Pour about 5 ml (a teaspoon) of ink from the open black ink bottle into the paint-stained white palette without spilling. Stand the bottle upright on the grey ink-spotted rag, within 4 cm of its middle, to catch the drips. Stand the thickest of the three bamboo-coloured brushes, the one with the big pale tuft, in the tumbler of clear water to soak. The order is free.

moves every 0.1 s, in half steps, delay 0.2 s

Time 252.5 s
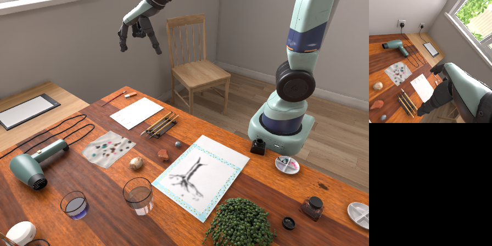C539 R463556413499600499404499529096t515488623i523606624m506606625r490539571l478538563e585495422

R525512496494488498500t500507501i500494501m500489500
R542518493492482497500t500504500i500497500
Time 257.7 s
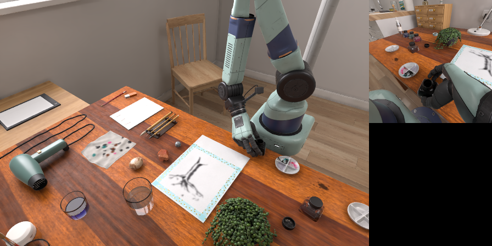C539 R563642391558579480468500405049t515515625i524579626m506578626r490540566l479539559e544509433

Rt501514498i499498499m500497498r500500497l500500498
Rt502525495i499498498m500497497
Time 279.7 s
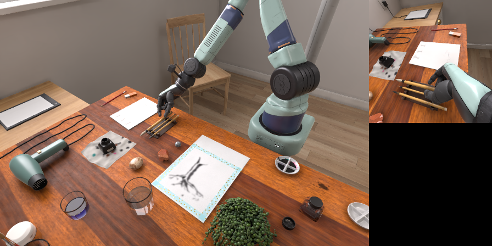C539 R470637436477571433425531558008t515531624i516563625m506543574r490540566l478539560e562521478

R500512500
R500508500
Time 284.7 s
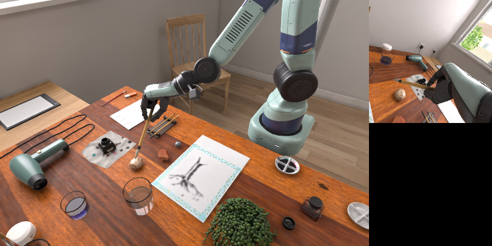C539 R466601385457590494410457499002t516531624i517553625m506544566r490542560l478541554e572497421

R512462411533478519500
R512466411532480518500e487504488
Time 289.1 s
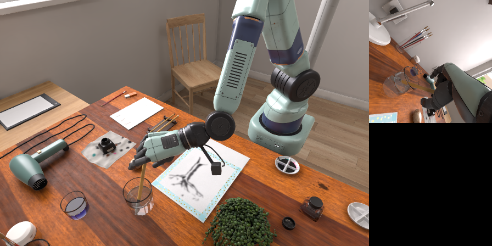C539 R467614347440578515426452453040t515509624i515584625m506544574r490540566l479539559e545509405

R501500498
R503498495
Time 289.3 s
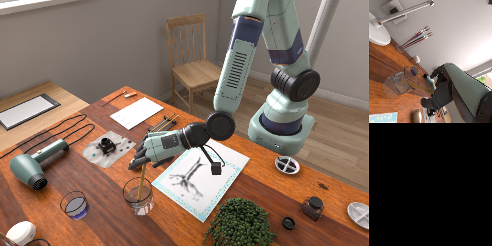C539 R467614347440578515426452453040t515509624i515584625m506544574r490540566l479539559e545509405

R512494487
R521490478
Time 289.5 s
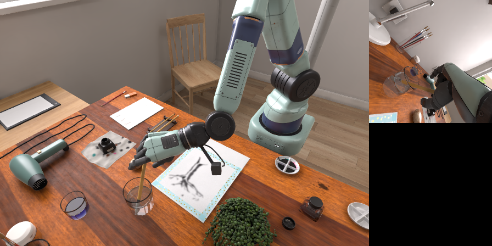C539 R467614347440578515426452453040t515509624i515584625m506544574r490540566l479539559e545509405

R533480472
R541466470
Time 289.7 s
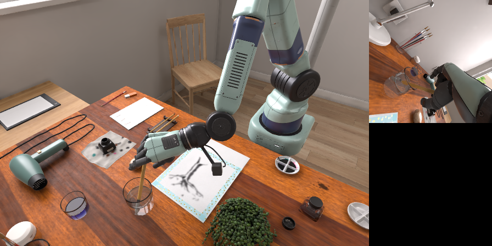C539 R468613346440578515426452453040t515509624i515584625m506544574r490540566l479539559e545509405

R550450472
R556436476
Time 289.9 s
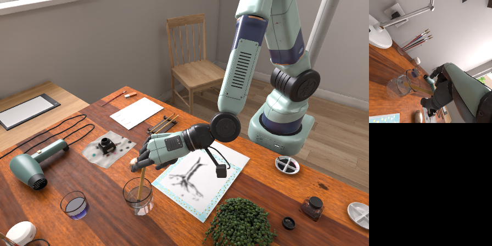C539 R471612343440578515426452453040t515509624i515584625m506544574r490540566l479539559e547508404

R557430482
R551432490e568470529
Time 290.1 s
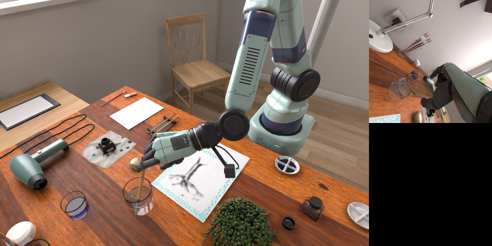C539 R477606340440578515426452453040t515509624i515584625m506544574r490540566l479539559e555504405

R539444494
R527460497
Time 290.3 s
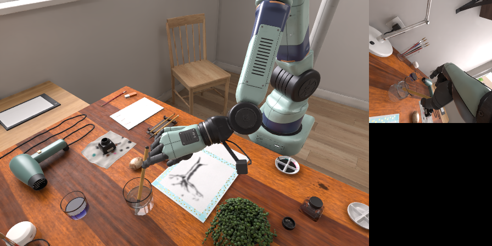C539 R481601339440578515426452453040t515509624i515584625m506544574r490540566l479539559e558502406

R516478499
hold
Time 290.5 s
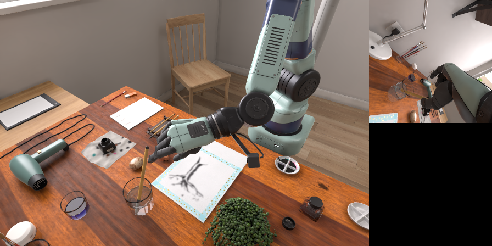C539 R485595338440578515426452453040t515509624i515584625m506544574r490540566l479539559e564500408

hold
hold
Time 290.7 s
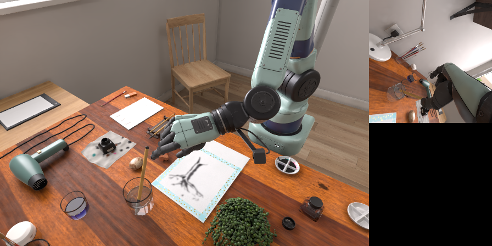C539 R487593338440578515426452453040t515509624i515584625m506544574r490540566l479539559e567499409

hold
hold
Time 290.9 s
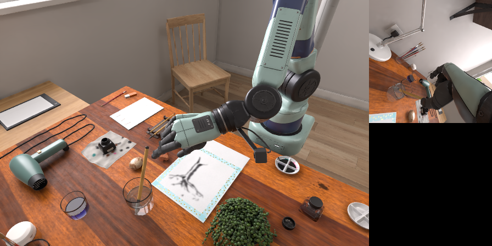C539 R487592338440578515426452453040t515509624i515584625m506544574r490540566l479539559e567499410

hold
hold
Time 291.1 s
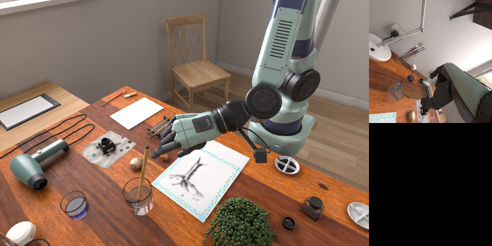C539 R487592338440578515426452453040t515509624i515584625m506544574r490540566l479539559e567499410

hold
hold
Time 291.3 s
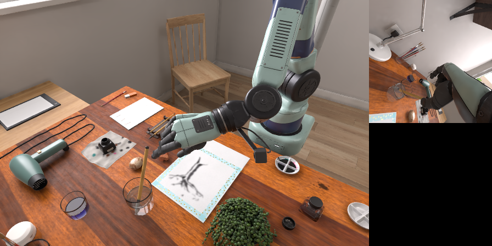C539 R487592338440578515426452453040t515509624i515584625m506544574r490540566l479539559e567499410

hold
hold
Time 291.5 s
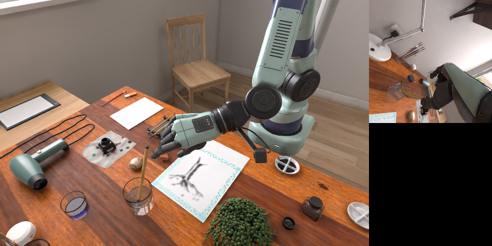C539 R487592338440578515426452453040t515509624i515584625m506544574r490540566l479539559e567499410

hold
hold
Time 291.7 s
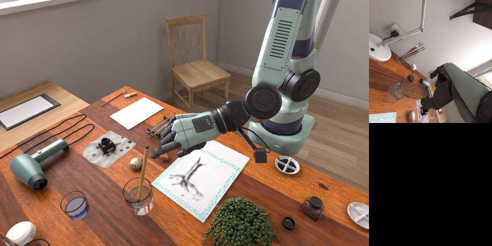C539 R487592338440578515426452453040t515509624i515584625m506544574r490540566l479539559e567499410

hold
hold
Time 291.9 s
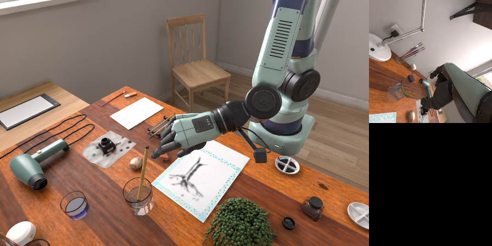C539 R487592338440578515426452453040t515509624i515584625m506544574r490540566l479539559e567499410

hold
hold
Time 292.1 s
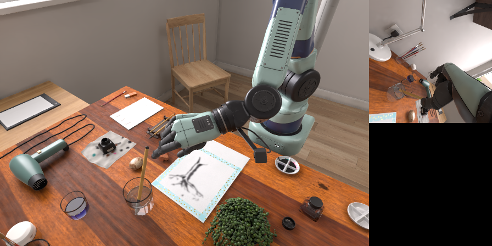C539 R487592338440578515426452453040t515509624i515584625m506544574r490540566l479539559e567499410

done
